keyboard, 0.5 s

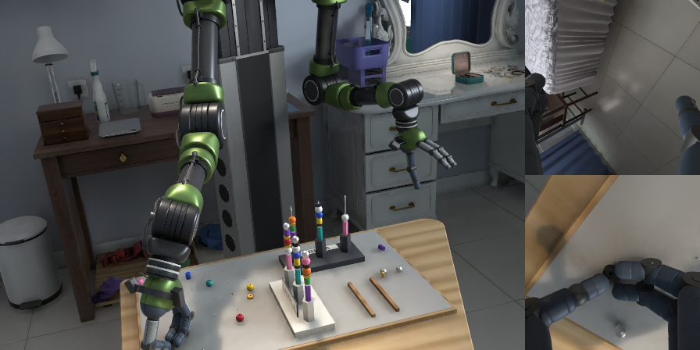R -227 657 839, 0 100 0, 46 0 89, 3, tips 0 -12 130, 12 11 131, -12 6 131. L 420 602 1429, 38 76 -53, -40 65 64, 126, tips 0 75 145, 12 -74 147, -12 -74 147. Base. Camera 670, -3 37 93, 100 9 0

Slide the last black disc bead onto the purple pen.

R> r7 x3 thumb 0 2 0 index 0 -2 -1 middle 0 -1 -1
